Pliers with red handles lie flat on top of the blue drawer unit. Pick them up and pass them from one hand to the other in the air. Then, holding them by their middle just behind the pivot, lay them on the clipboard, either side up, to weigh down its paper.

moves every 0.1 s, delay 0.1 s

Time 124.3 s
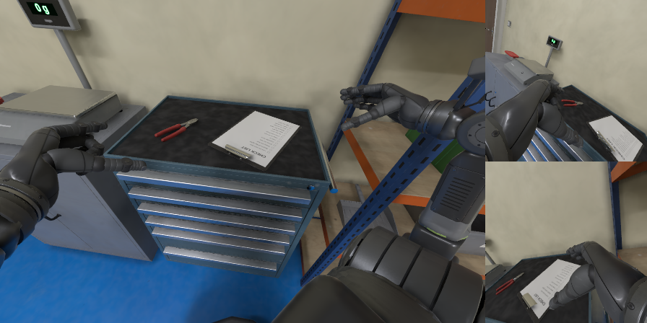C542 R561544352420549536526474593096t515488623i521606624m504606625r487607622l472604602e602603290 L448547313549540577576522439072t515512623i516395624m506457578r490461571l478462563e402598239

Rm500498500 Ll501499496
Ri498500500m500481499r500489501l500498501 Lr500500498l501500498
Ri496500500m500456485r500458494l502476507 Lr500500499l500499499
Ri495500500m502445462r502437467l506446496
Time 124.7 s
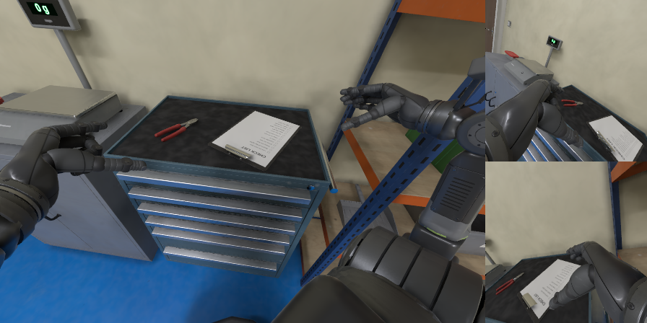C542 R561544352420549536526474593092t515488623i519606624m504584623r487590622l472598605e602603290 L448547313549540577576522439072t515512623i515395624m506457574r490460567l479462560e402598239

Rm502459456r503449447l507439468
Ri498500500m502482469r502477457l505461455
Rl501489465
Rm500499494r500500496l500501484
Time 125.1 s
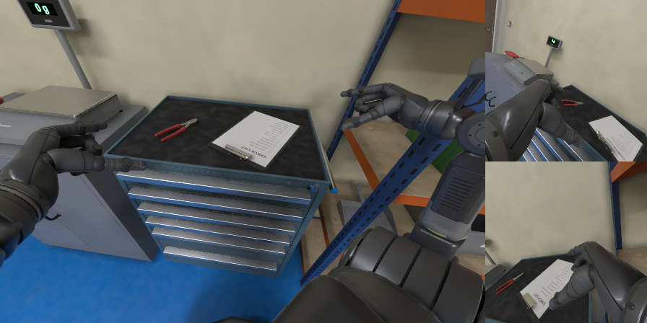C542 R561544352420549536526474593071t515488623i516605624m506543579r490540571l479538566e602603290 L448547313549540577576522439072t515512623i515395624m506457574r490460566l479461560e402598239

Ri500499500m500500495r500501495
Rt500506501i500494501l501500497 L496500506500502500500t500494501i500505501
Rt500511501i500489501 L492500517499504501500t500489501i500511501
Rt500512501i500485501 L487501533498508504500t500491501i500508501
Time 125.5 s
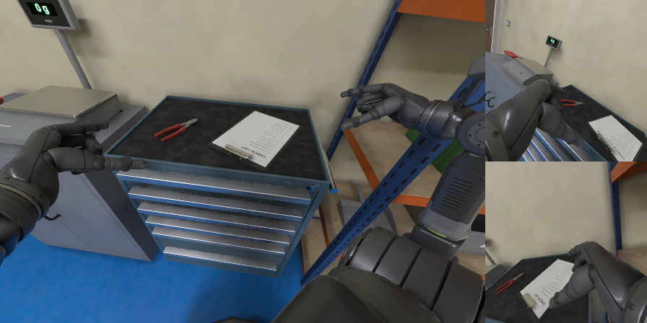C542 R561544352420549536526474593062t515494624i516599625m506543574r490540567l479539560e602603290 L447547316551541576575522438063t515506624i516401625m506457574r490460566l479461560e402598238

R498499500t500512500i500493500 L484502546497512506500t500494500i500506500
Rt500506500i500494500 L482504555496515508500t500499500
Rt500501500 L481504558495516509500t500491501i500511501m500500499r500500499l500500499
Rt500506500i500492500m500500499r500500499l500501499 L482505558494515510500t500497500i500502500m500500501
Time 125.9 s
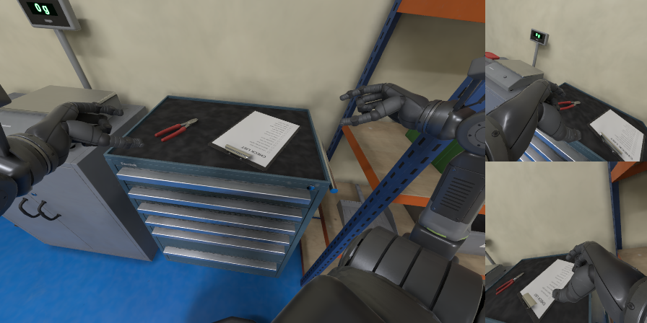C542 R561544352420549536526474593047t515503624i516588625m506543574r490540566l479539560e602603290 L442549334559550563560525424052t515500625i516408625m506457574r490460566l479461560e399591241

Rt500502500i500499500m500500501r500500499 L483506559493514511500t500491501i500508501m500500499l500500499e493457522
Rm500500501r501500500 L485508559492512511500t500501500i500497500m500500501e497451525
Rr500500501 L485509558492508511500r500500501e507453529
Rl500500501 L488512556491503511500t500504499l500500501
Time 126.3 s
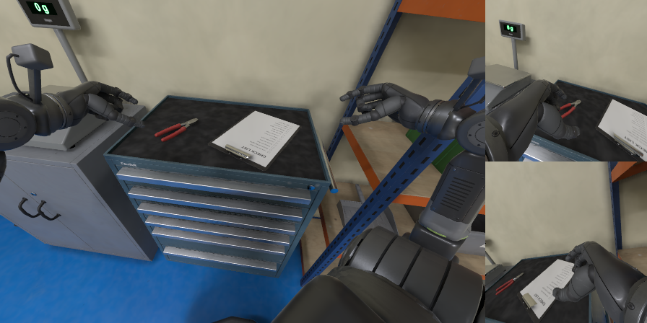C542 R561544352420549536526474593044t515506624i516587625m506543575r490540566l479539559e602603290 L436553356560564547543524413048t515496625i516410626m506457574r490460566l479461559e399575250

Ri499501500 L491516556489497511500
L494520551488491509500
L496523545488487507500e534463530
L498524536489484505500e532465524
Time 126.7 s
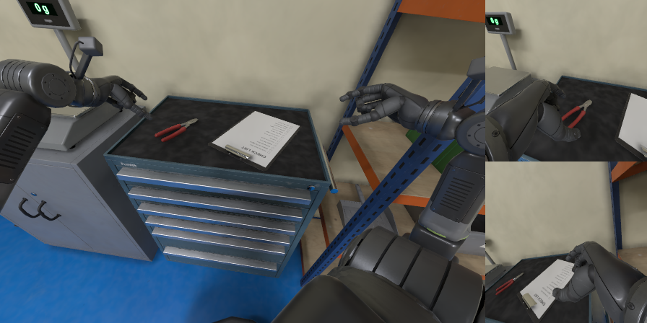C542 R561545352420549536526474593045t515506624i515588625m506543575r490540567l478539560e602603289 L433561376549577540547515413050t515498624i516409626m506457575r490460566l479461560e410561263

L499525530490482503500e533466521
L501527524490481501500e538472520
L503530520490481500500e545477519
L505532515491482500500e548485517
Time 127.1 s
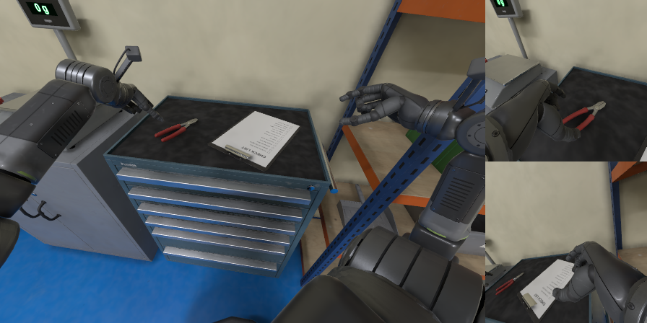C542 R561544352420549536526474593045t515506624i515588625m506543575r490540567l478539560e602603290 L433572386539583539566505425050t515498624i516409626m506457575r490460566l479461560e424550271

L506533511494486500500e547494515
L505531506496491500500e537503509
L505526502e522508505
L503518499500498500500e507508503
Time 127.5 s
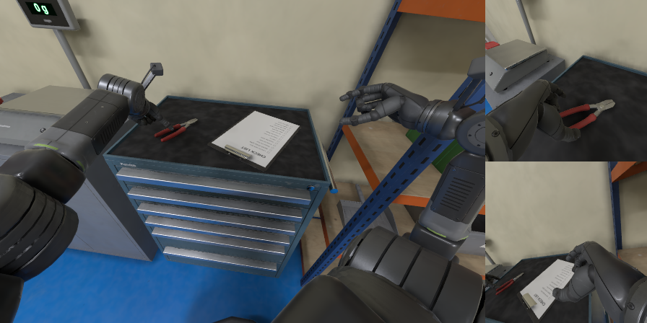C542 R561544352420549536526474593045t515506624i515588625m506543575r490540567l478539560e602602290 L434583389534586539576500434050t515498624i516409626m506457575r490460566l479461560e437549275

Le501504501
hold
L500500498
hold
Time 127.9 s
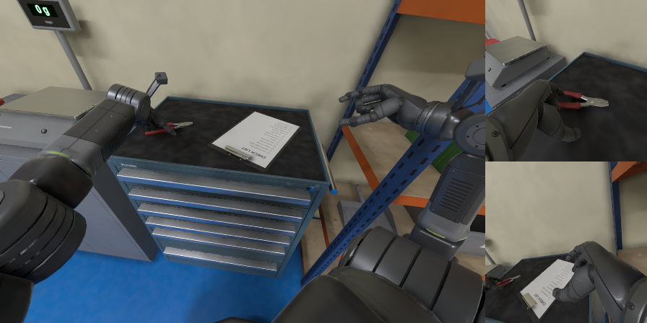C542 R561545352420549536526474593045t515506624i515588625m506543575r490540567l478539560e602603289 L435586390533586539576500435050t515498624i516409626m506457575r490460566l479461560e436551275

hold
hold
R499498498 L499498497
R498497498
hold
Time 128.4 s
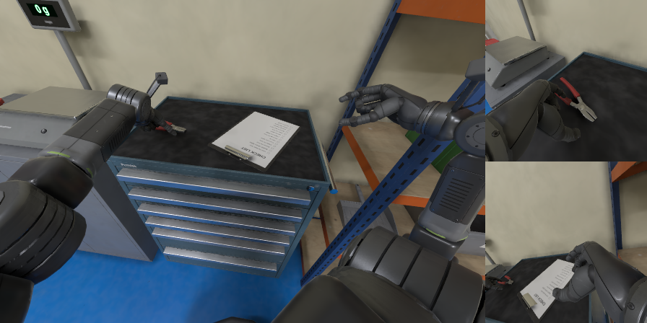C542 R561545352420549536526474593045t515506624i515588625m506543575r490540567l478539560e602603289 L435586389533586539576500435050t515498624i516409626m506457575r490460566l479461560e435551275

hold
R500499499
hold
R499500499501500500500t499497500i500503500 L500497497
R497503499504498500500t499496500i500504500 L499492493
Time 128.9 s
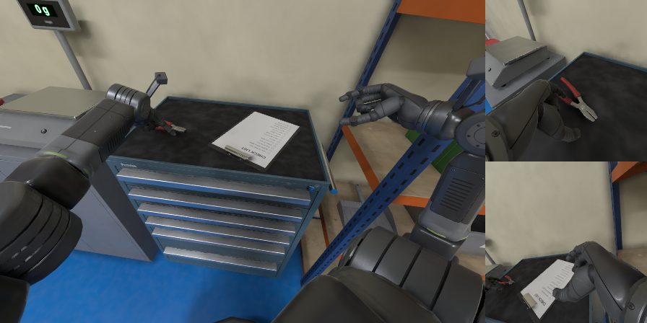C542 R561545352420549536526474593045t515506624i515588625m506543575r490540567l478539560e602603289 L435586389533586539576500435050t515498624i516409626m506457575r490460566l479461560e435551275

R495507501508496500500t500497500 L496488487e471493493
R490512502513494500500 L494483479
R486515504517494500500 L492481472
R480516505519494499500 L491479467
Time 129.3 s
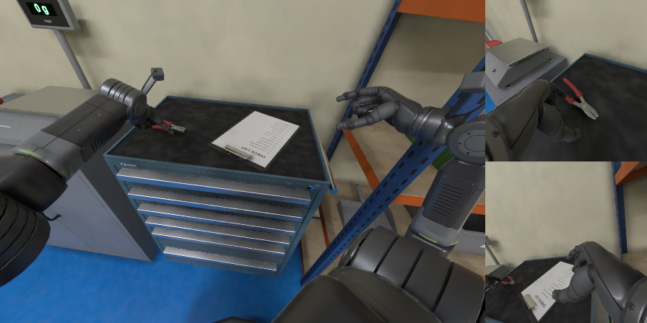C542 R558547352418544537521463591050t515502624i515592625m506543575r490540567l478539560e595612286 L434581384533586540576501435050t515498624i516409626m506457575r490460566l479461560e420548269

R476516507520494498500 L489479464
R472516508521495496500 L489479462
R468515509521496495500 L488480462e465490475
R463514510521498493500 L488481461e467488473
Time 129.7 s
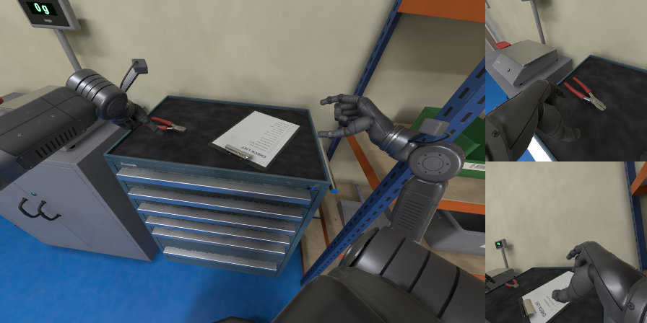C542 R549554356417537541513440579050t515502624i515592625m506543575r490540567l478539560e581623283 L430574371533586540576501435050t515498624i516409626m506457575r490460566l479461560e405545260

R459512512520500492500 L488482461
R455510513520502491500 L488483460
R453509513519503490500 L488483461e475498473
R450508513518505488500 L488484460e476500472
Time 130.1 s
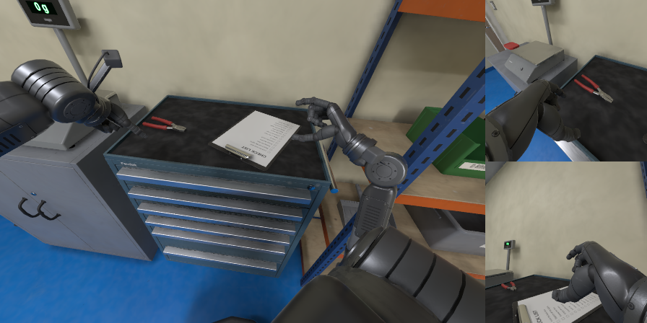C542 R534558361420533551505420560050t515502624i515592625m506543575r490540567l478539560e567629281 L426567356533586540576501435050t515498624i516409626m506457575r490460566l479461560e394542248

R449507514516507487500 L488485460e478499472
R448506514514508486500 L488487462e480497472
R448504515513509485500e473503511 L489488465
R449504515511510484500e477501514 L491490470
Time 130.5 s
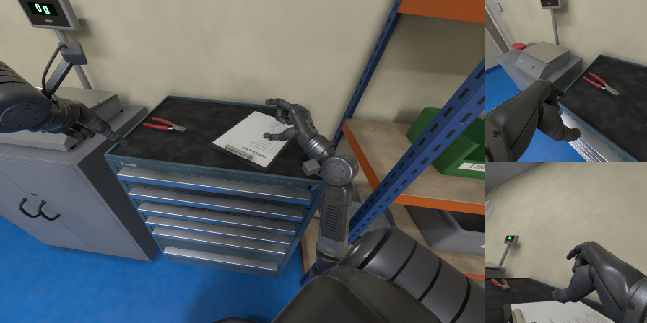C542 R515561367431534564495409542050t515502624i515592625m506543575r490540567l478539560e555631284 L422563342533586540576501435050t515498624i516409626m506457575r490460566l479461560e386541238

R450504515510510484500e480499516 L493492474
R453503514508510484500e477497517 L495494480
R456502513506510485500e477495518 L496495485
R465501511504508487500e482495517 L497497492
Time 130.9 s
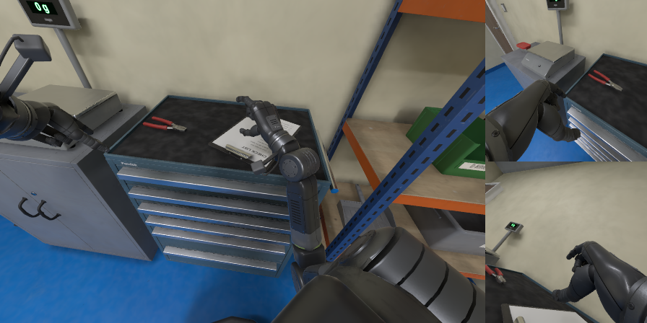C542 R496563374448537577480407532050t515502624i515592625m506543575r490540567l478539560e547630290 L420560332533586540576500435050t515498624i516409626m506457575r490460566l479461560e383541231

R474501508503506490500e489495514 L499499496
R486500505502504494500e495497509
Re498499503
hold
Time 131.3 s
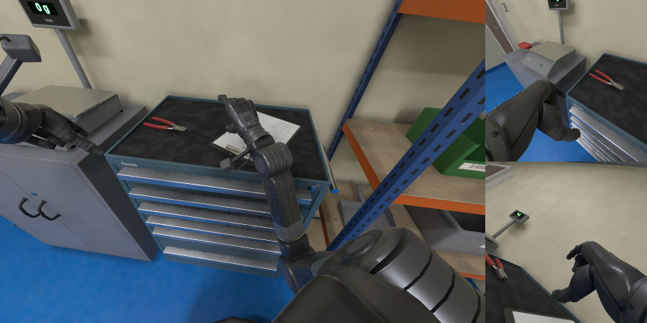C542 R488564377459540582472409530050t515502624i515592625m506543575r490540567l478539560e544629294 L419560331534586539576500435050t515498624i516409626m506457575r490460566l479461560e382541230

hold
hold
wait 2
R501500499 L501498500
hold
